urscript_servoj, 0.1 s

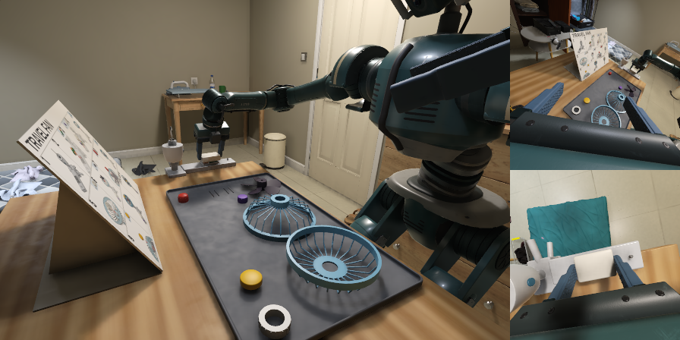R joints 45 66 -45 98 -127 100 105, 448 -475 51, 4 -35 -94, -99 -12 0, 66. L joints 32 54 19 117 -75 90 -9, 412 286 348, 51 -74 -44, -79 -60 9, 110. Torso joints 325. Base. Camera 632 473 362, -33 -87 -36, -94 35 2
servoj([0.7794, 1.1506, -0.7926, 1.7018, -2.2082, 1.7425, 1.8283]) # right
rq_move(102) # right
servoj([0.5520, 0.9478, 0.3310, 2.0473, -1.3143, 1.5680, -0.1603]) # left
rq_move(0) # left
set_torso([0.325])
set_base([0.000, 0.000, 0.0000])

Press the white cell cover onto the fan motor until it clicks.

servoj([0.7654, 1.1453, -0.8021, 1.6955, -2.2246, 1.7239, 1.8339]) # right
rq_move(125) # right
